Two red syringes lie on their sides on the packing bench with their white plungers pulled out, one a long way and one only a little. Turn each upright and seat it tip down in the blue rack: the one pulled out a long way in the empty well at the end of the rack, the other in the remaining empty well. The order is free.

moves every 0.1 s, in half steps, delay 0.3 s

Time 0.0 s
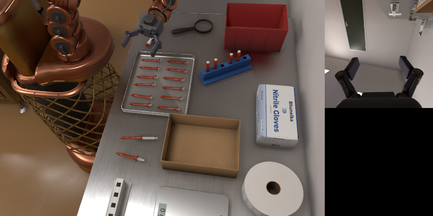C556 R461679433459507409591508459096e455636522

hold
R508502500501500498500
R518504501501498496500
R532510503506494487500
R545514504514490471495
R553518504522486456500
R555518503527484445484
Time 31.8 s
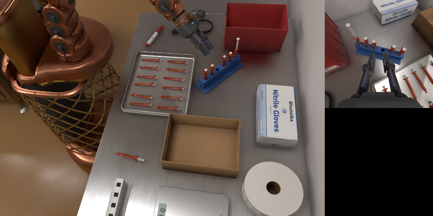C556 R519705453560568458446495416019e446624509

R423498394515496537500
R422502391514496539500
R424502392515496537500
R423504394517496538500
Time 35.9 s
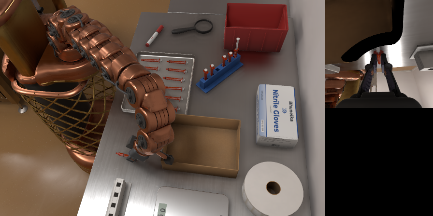C556 R452729359454588515470500405009e453659398

R508458515490506485500
R516452525487506480500e471414544
R521448537485506477500e468414557
R529458545484508477500
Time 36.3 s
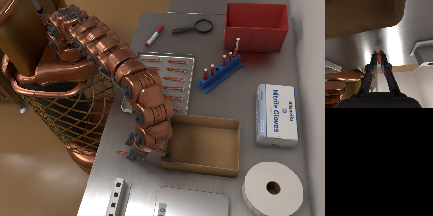C556 R453726360457590513468498405009e452654399

R530462550484508477500
R533462555486508475500
R537466562485508473500
R538468566483510471500
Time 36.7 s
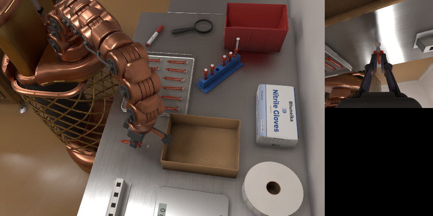C556 R456718367471596505463494407009e445637410

R541470571481510470500
R546472575480512468500
R551474580480512466500
R555474586477512463500
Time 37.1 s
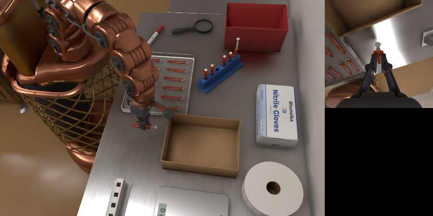C556 R465710382492599492455489411009e434621422

R561474594476514460500
R564478599476514458500
R565482597476514458500
R564486592476512460500
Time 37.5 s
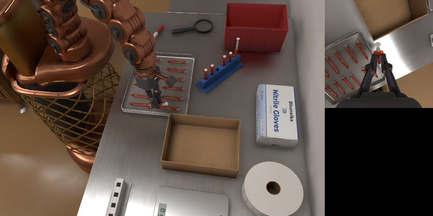C556 R475706397512597477447487416009e427611441

R564488586476512460500
R558490576478510465500
R554494569481510470500
R553496562483508471500
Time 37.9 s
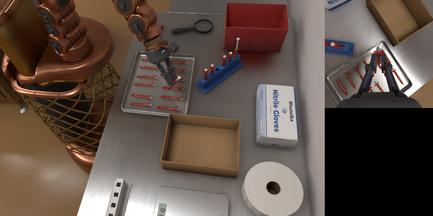C556 R490702420538581455434490426009e431609472

R557496563483508472500
R566496568484508475500
R578500569485506479500
R586508563490504485500e531584577
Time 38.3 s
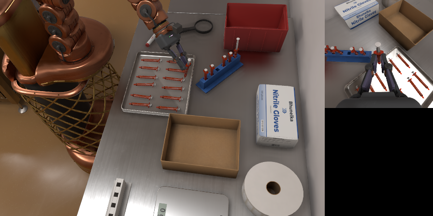C556 R501700434551564442427496432009e438620503

R587514547494502490500
R574516516
R557516495
R534512482
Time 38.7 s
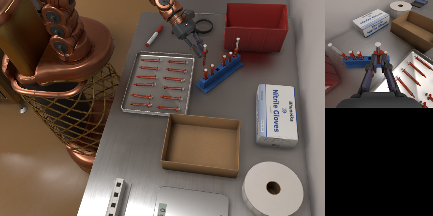C556 R518701448555551434423500436009e444639525

R517504484
Re511486484
hold
hold
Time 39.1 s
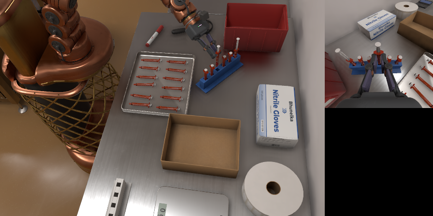C556 R528704448555550433423500436009e451646524

hold
hold
hold
R501502498
R501506498
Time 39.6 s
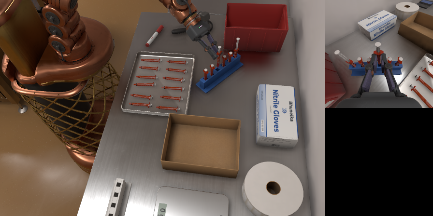C556 R529704447556550434423500436009e452644522

R499510498
R498510499
R500510500
R500512500
R499512498
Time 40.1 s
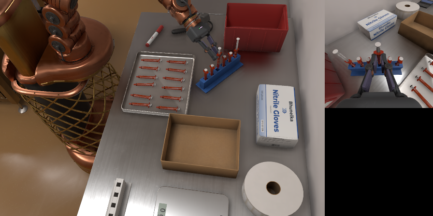C556 R529705447556550434423500436009e453645522

R498512499
R500512500
R500512500
R499512498
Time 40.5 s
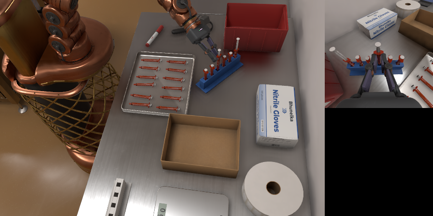C556 R529708447556550434423500436009e453647523

R498512499
R500512500
R500512500
R500514500
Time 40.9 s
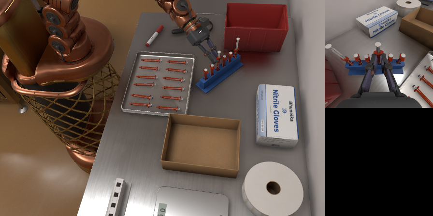C556 R529710447556550434423500436009e453650523

R500512500
R500512500
R500512500
R500512500
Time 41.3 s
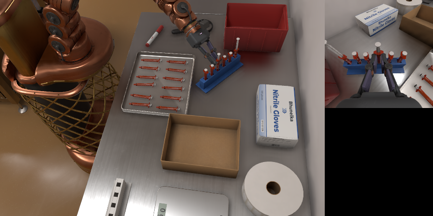C556 R529713447556550434423500436009e454652523

R500510500502500501500
R500508500
R501506498
R501506498
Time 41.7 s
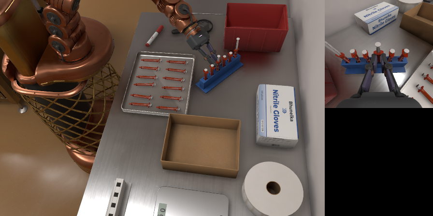C556 R529716447556550434423500436009e454654523

R500504500
hold
hold
R500500500500500500510
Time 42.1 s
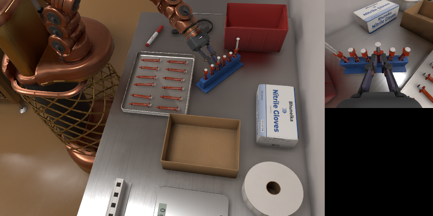C556 R529717447556550434423500436009e455654523

hold
hold
hold
hold
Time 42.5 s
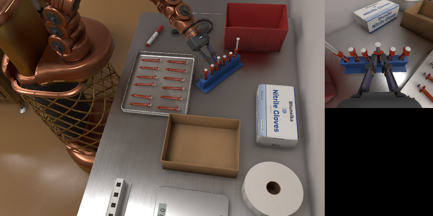C556 R529717447556550434423500436009e455655523

R495498505
R489496511
R476490529
R465482544500500500511e468474541
